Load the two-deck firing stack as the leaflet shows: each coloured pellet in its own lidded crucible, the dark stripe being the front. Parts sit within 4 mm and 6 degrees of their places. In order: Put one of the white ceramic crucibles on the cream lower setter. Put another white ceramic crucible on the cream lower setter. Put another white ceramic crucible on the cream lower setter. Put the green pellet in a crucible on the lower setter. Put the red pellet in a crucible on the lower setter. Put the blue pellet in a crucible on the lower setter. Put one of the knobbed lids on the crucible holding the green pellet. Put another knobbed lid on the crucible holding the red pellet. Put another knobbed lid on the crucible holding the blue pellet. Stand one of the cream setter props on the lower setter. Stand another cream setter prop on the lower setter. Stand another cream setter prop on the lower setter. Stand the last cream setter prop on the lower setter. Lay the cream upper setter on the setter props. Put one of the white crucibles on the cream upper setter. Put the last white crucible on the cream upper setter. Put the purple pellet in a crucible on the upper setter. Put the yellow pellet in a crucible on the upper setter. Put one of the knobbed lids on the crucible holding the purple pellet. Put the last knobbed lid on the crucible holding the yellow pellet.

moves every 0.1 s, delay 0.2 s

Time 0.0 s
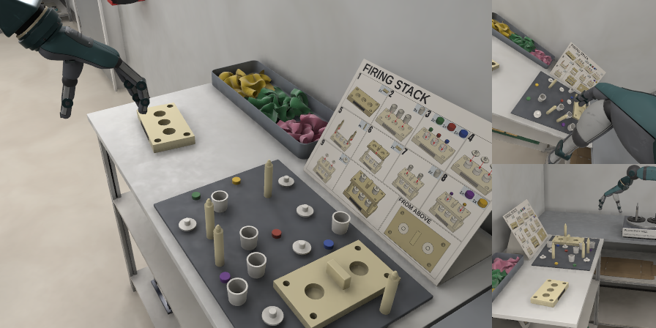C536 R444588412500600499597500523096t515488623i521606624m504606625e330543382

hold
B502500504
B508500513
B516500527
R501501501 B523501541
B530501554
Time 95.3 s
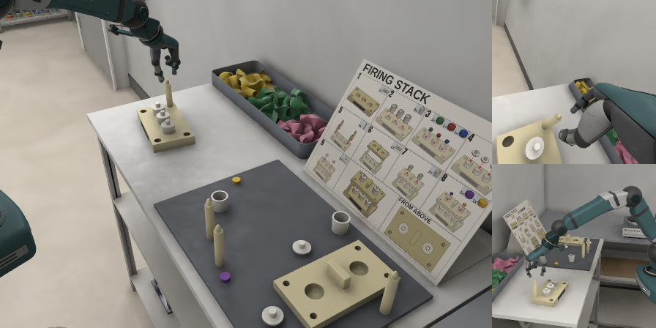C536 R447633545500600501556499583023t515520624i515574626m506544569e386552447

R516488447499509500500
R517493445499509500500
R517496444499510500500
R518499444499511500500
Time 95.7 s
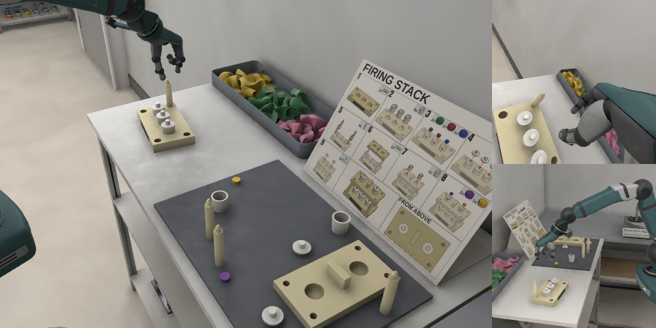C536 R451626527500600501564499577023t515521624i515573625m506544574e382547437

R518501444499511500500
R518502444499511500500
R518503444499512500500
R518505443499513500500
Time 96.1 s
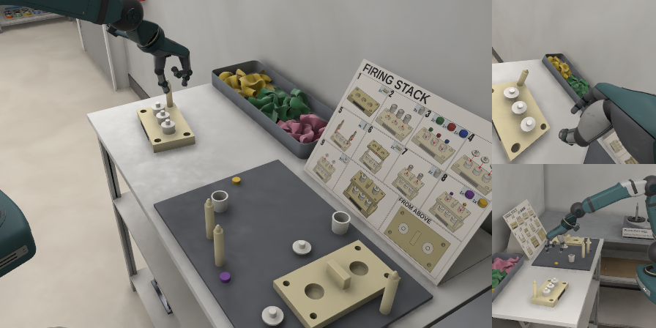C536 R458625505500600501575499566023t515521624i515573625m506544574e376544426

R518506443499513500500
R518506443499513500500
R518506443499513500500
R518506442499514500500
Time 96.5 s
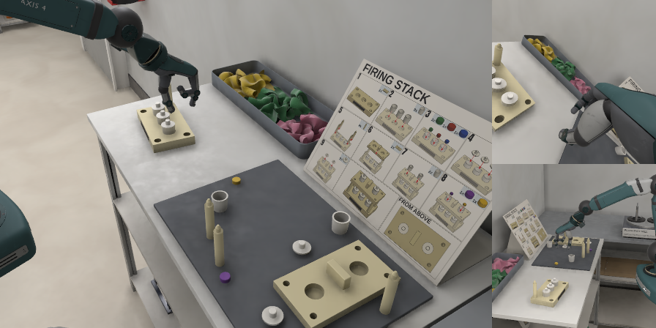C536 R465627480500600501586500550023t515521624i515573625m506544574e370543419

R518506442499514500500
R517506442499514500500
R518506442499514500500
R518506441499514500500
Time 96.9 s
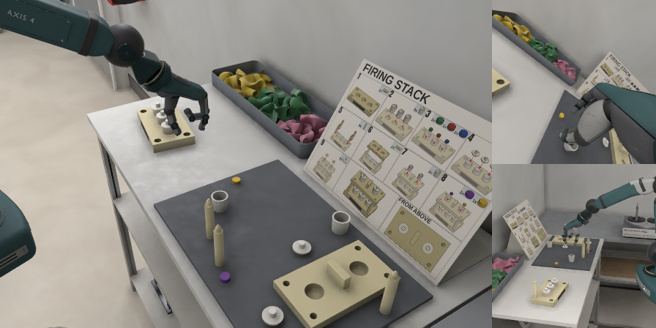C536 R471629461500600501594500535023t515521624i515573625m506544574e369543417

R517507441499514500500
R516509442499514500500
R515511446499513500500
R512515458499509499500
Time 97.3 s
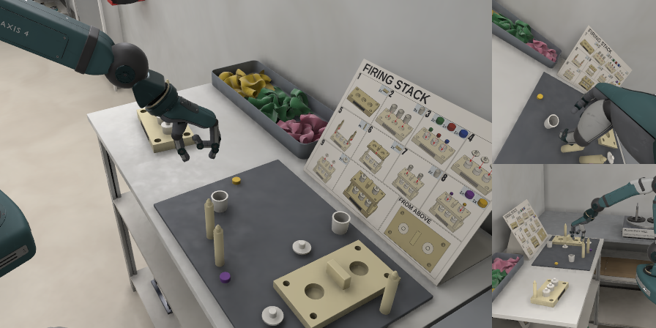C536 R478632436500600501599500513023t515521624i515573625m506544574e371543416

R508517472499506499500
R504512485
hold
hold
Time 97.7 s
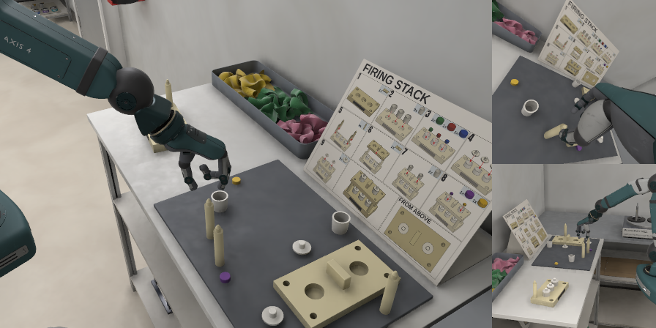C536 R482638422500600500600500501023t515521624i515573625m506544574e376544416

R500500499
hold
hold
R500508500t500505500i500495500
R500516501
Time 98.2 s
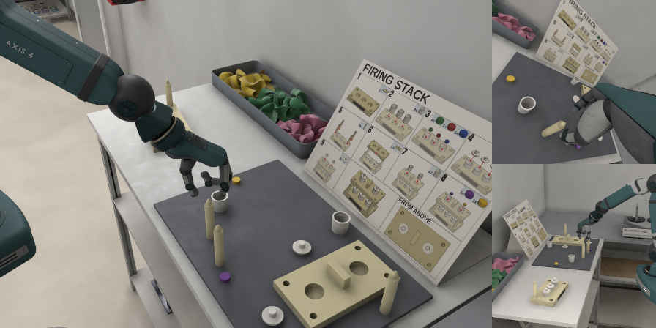C536 R482638421500600500600500501023t515521624i515573625m506544574e376544416

R500520501i500495500
R500520500t500504500i500495500
R499517500t500504500i500495500
R500512500t499504500i500495500
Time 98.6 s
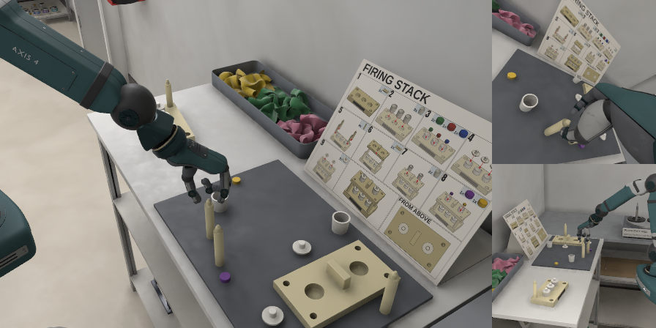C536 R482643421500600500600500501016t516525624i515569625m506544574e379544416

R500506500t499504500i500494500
Rt499504500i500494500
Rt500504500i501494500
Rt500505500
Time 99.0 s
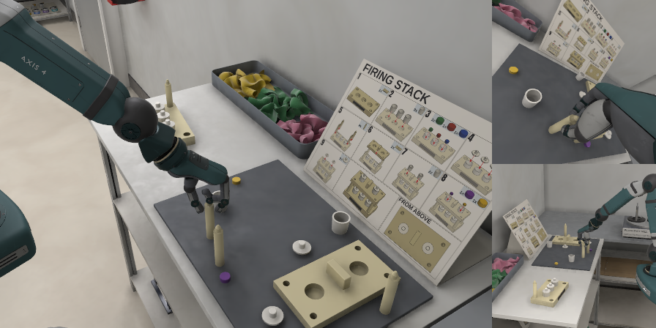C536 R482649421500600500600500501009t515529624i515563626m506544574e382545416

Rt501503499i501496499
R499498501t501507498i501492497m500500498
R497489506500499500500t501510497i501488496m500500497
R494479513500497500500i501490496
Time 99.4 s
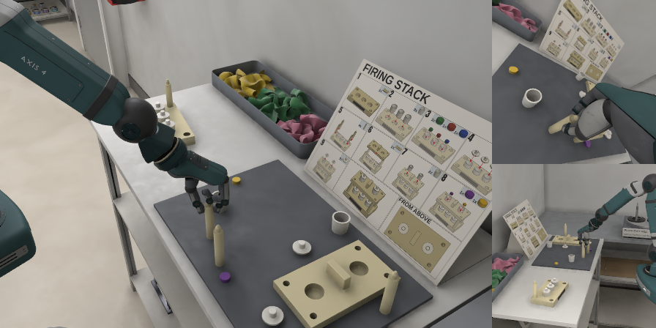C536 R482648421500600500600500501006t515531625i516560626m506544574e381545416

R488477528500493500500t501512497i502489497m500500497
R482482542500489500500m500500497
R478489551500487500500m500500497
R476494554500486501500
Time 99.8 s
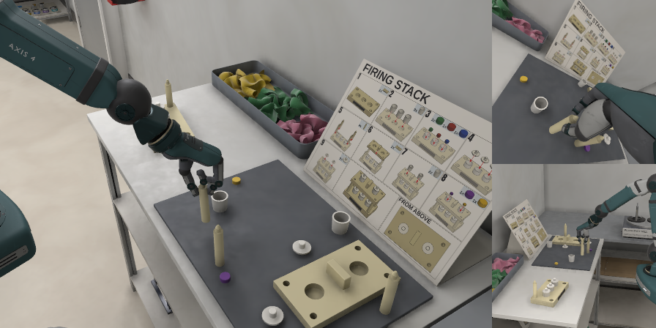C536 R478641431501600500599499511005t515532625i516559626m506544570e373543417

R476497555501486501500m500500497
R476498556501486500500
R475498556501485500500
R475498556500485500500m500500497
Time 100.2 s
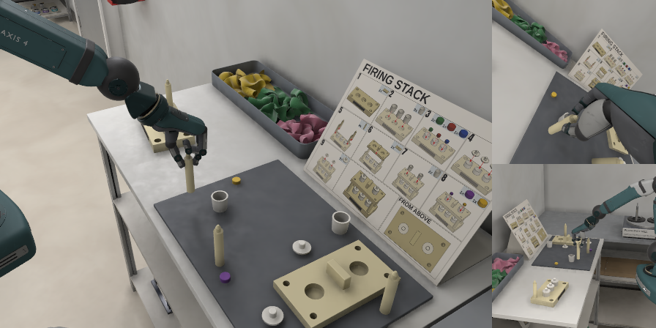C536 R469639449500600500596500528005t515532625i516559626m507544567e369543417

R475498557501485501500
R475498557501485501500
R474498557501485500500m500501498
R474498557501485500500
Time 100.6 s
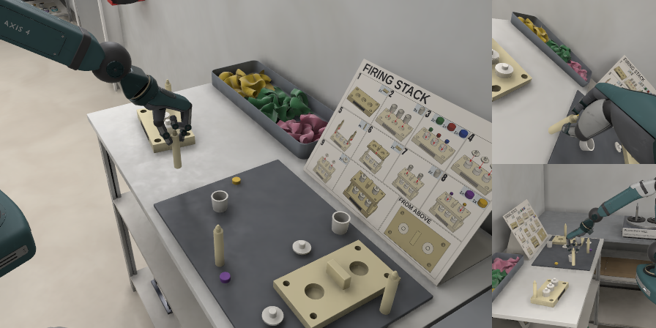C536 R460638471500600500588500547005t515532625i516559626m507544564e367543417

R474498557501486500500
R474498557501486501500
R473498556501486501500
R472498556501487500500
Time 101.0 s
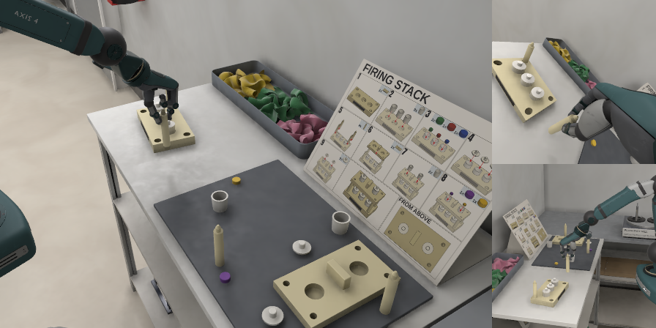C536 R450637492500600500576500565005t515532625i516559626m507545563e370543420

R473498556501487500500
R473498556501488500500
R473498556501489501500
R473498555501489501500
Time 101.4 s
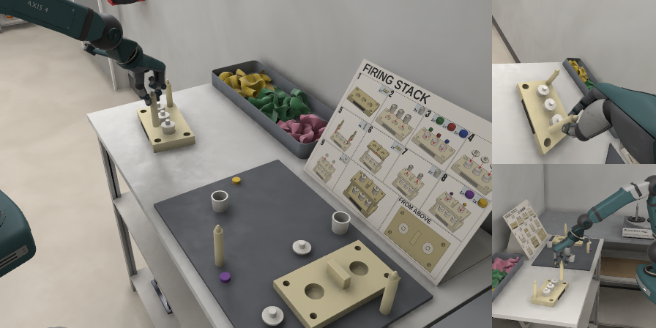C536 R440636514501600500563500578005t515532625i516559626m507545563e374544427

R473500554501489500500
R474503551501490500500
R480510540501493500500
R487514525501496500500
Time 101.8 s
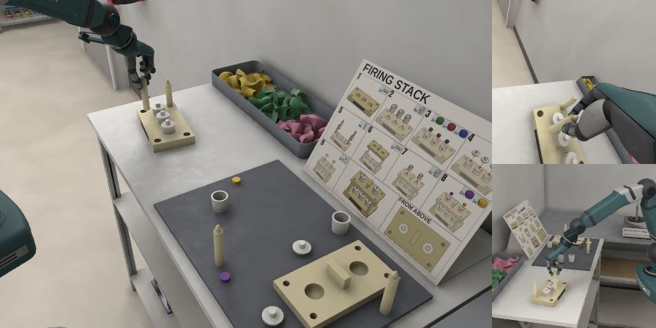C536 R430636535500600500550500587005t515532625i516559626m507545563e377547438

R493511512
hold
R498501501500500500500
hold
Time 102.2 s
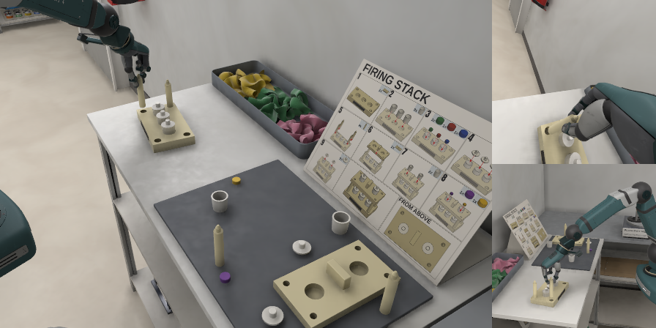C536 R426640545500600500546500589005t515532625i516559626m507545563e379550446

hold
R501505501
R501511501
R501514501
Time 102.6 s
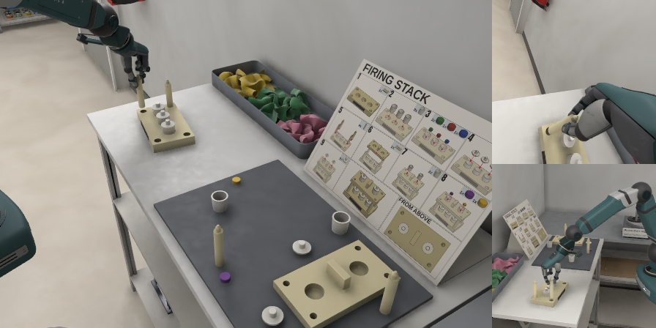C536 R425640545500600500545500589005t515532625i516559626m507545563e379550446

R500513500
R500512500t502511496
R500510500
R500506500
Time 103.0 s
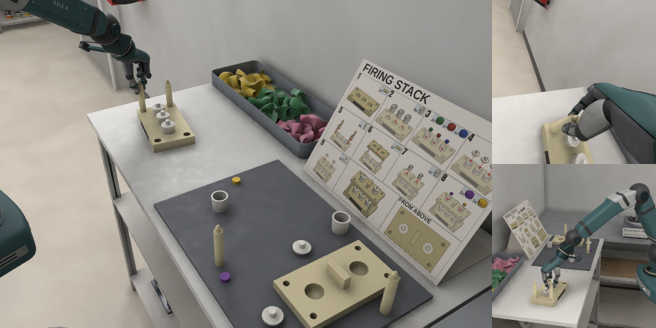C536 R426646545500600500545500589005t515532625i516559626m507545563e381551448

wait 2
Rt501508498i501492497
R500501500t500503499i500497499
Rt500499500i500501500
R500498500t500497500i500503500
R501486498t500495500i500505500
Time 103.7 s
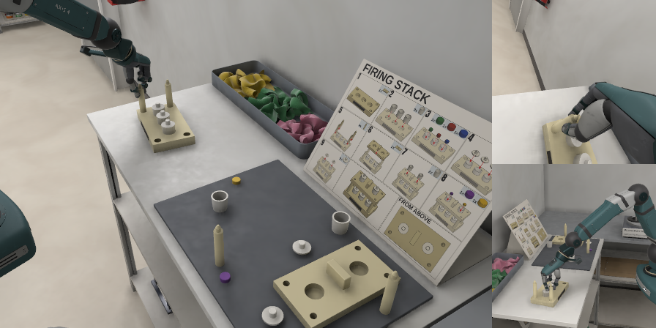C536 R426648545500600500545500589007t515531624i516560626m507545563e381552449

R503473495500501500500t500487500i499515499m500498503
R508464483500503500500t500489500i499512499m500499503
R514463471500505500500t500495500m500499508
R519472459500508500500i500501500m500501507
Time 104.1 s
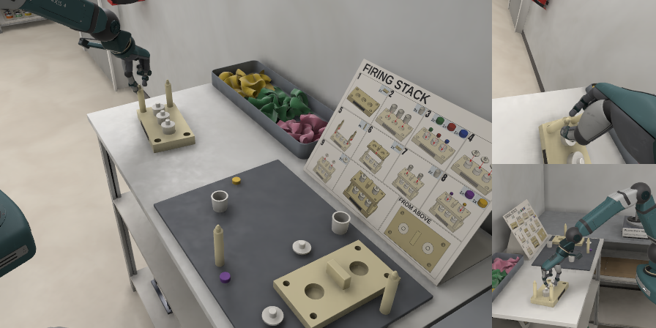C536 R426641543500600500546500589018t515523624i515569626m507544564e380550447

R523485452500510500500m500500506
R526495448499511500500m500500504
R527499446499511500500
R527501446499512500500m500500502
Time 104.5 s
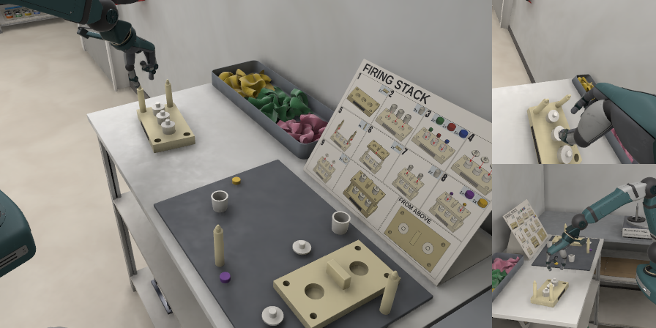C536 R435631524500600501558499581023t515521624i515573625m507544572e375545431

R527501446499512500500
R527501445499513500500
R527501444499513500500
R527501444499514500500
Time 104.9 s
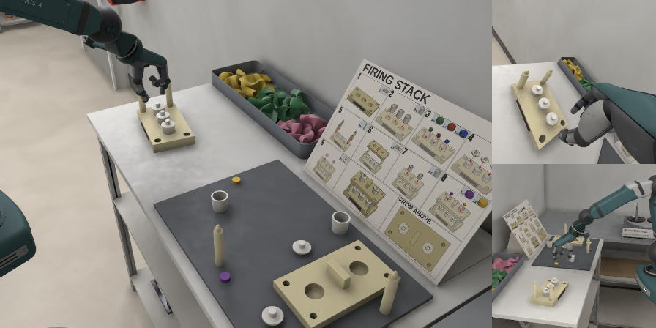C536 R444631505500600501570500572023t515521624i515573625m507544574e372544424

R527501444499514500500
R527501444499514500500
R526501443499515500500
R526502442499515500500
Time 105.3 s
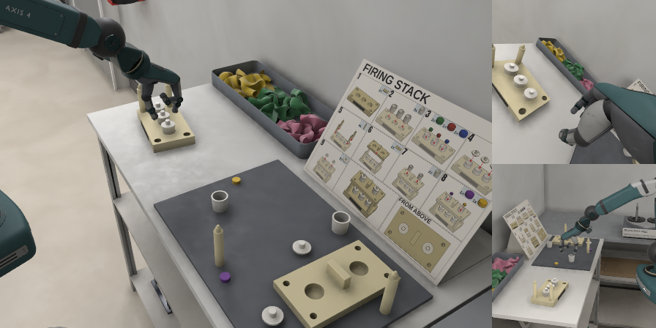C536 R454632484500600501582500557023t515521624i515573625m507544574e367543418

R526502442499515499500
R525501442499515499500
R525501442499516500500
R525501441499516500500
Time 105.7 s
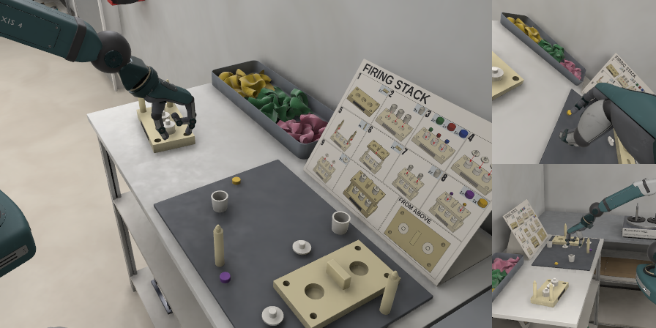C536 R465632459500600501593500536023t515521624i515573625m507544574e364543416

R524501441499515499500
R523501441499515499500
R523501441499515500500
R524502441499514500500
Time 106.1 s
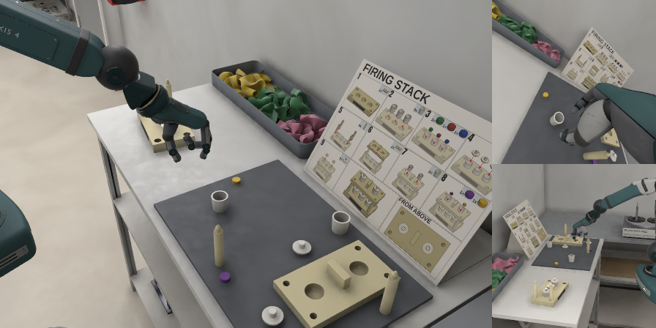C536 R473632440500600501598500517023t515521624i515573625m507544574e366543416

R523502441499513500500
R522502441499513499500
R520504444499512499500
R515511458499509500500
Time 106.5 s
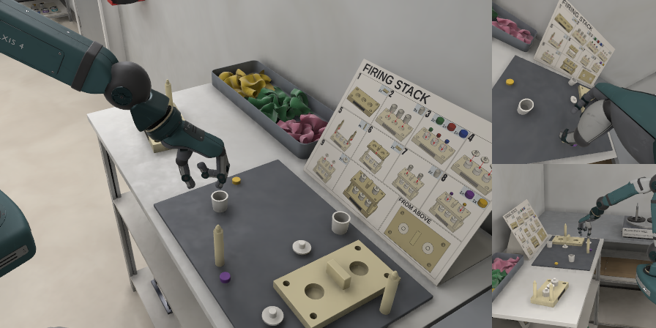C536 R482633417499600501600501498023t515521624i515573625m507544574e372543416

R509517474499505500500
R504513487
hold
hold
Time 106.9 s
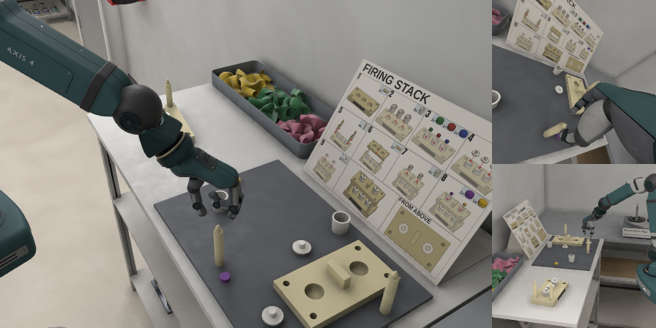C536 R488638403500600500599501487023t515521624i515573625m507544574e381544413

R500500498
hold
hold
R500508501t500504500i500495500
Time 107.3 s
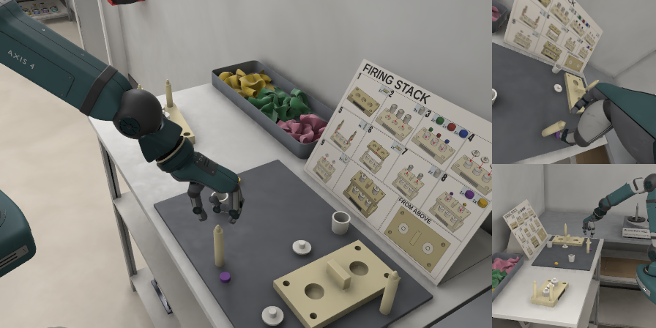C536 R488638402500600500599500487023t515521624i515573625m507544574e381544413

R500516501
R500521500t500504500
R500521500t500504500i500495500
R500517500i500495500
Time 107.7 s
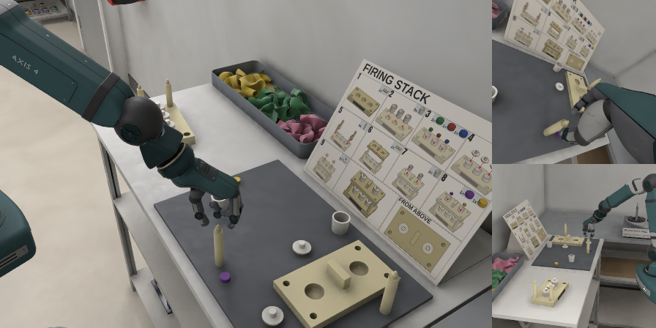C536 R488642403500600500599500487018t515524624i515569625m507544574e382545413

R500512500t500503500i500495500
R500506500t500504500i500495500
Ri500495500
Rt499504500i500495500
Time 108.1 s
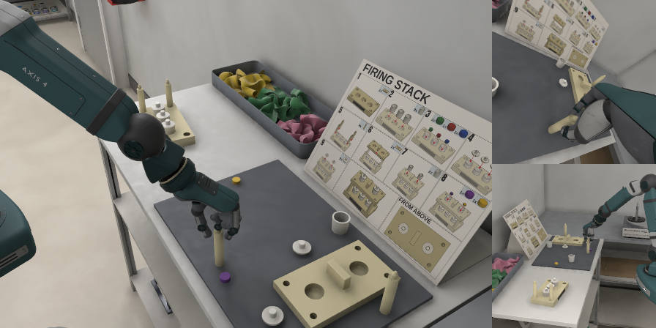C536 R488648402500600500599500487012t516527624i515564625m507544574e386546412

Rt500504500i501495500
Rt500501500i501498500
R499498501t501504499i501495498m500500499
R499488505t501508497i501491496m500500497
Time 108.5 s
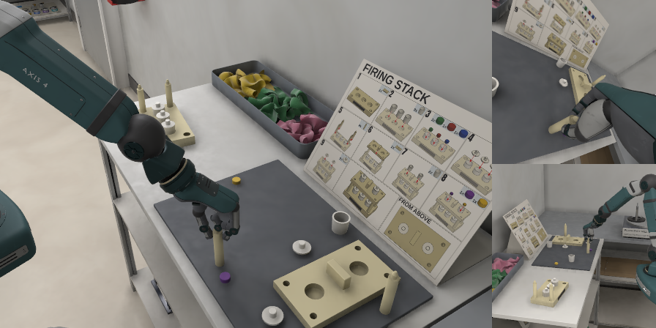C536 R488648402500600500599500487007t515530625i516560626m507544574e387546412

R497476511500498500500t501510497i501490496
R493471527500494500500t501511497m500500497
R489476543500490500500m500500497
R488484554500488500500m500500497
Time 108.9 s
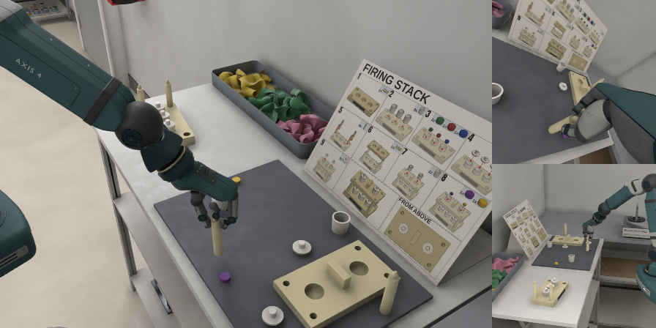C536 R487642406500600500599500489006t516530624i516558625m507544572e383545413

R487491557500487500500m500500497
R486495559500486500500
R486498561501486500500m500500497
R486500562501486501500
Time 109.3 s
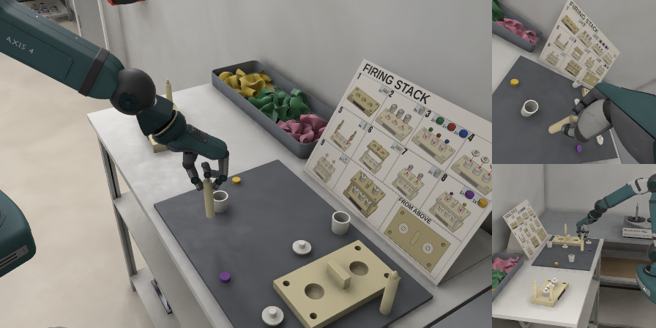C536 R482636426500600500600500507006t516530624i516559625m507544568e375543416

R486500561501486501500
R485499561500485500500m500500497
R485499562501485500500
R485500562501486500500
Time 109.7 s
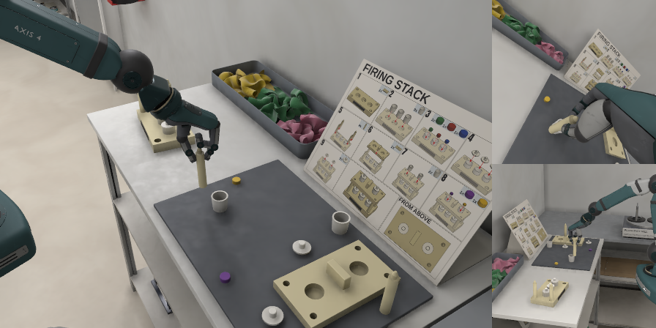C536 R475636452500600499596500529006t516530624i516559625m507544565e373543418

R485501562501486500500
R484500562501486500500
R484500562501487500500
R484500562501487500500
